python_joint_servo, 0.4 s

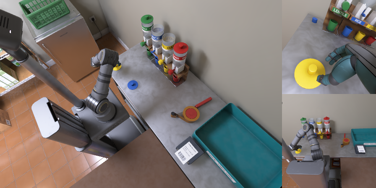R joints -18 49 54 120 79 -69 -14, 321 344 65, 14 31 -94, 91 -42 0, 39, tips 13 13 105, 18 65 105, 3 65 105. Torso joints 587. Base. Camera 133 -492 1082, 17 42 -89, 81 -58 -12
arm.servo_j([-0.314, 0.852, 0.948, 2.090, 1.376, -1.200, -0.239])
arm.gripper.move(0.039)
arm.move_thumb(0.013, 0.013, 0.105)
arm.move_index(0.018, 0.065, 0.105)
arm.move_middle(0.003, 0.065, 0.105)
torso.move(0.587)
base.move(0.000, 0.000, 0.000)

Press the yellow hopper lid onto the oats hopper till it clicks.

arm.servo_j([-0.403, 1.006, 0.868, 1.942, 1.294, -1.210, -0.236])
arm.move_thumb(0.012, 0.013, 0.105)
arm.move_middle(0.004, 0.065, 0.105)
torso.move(0.588)
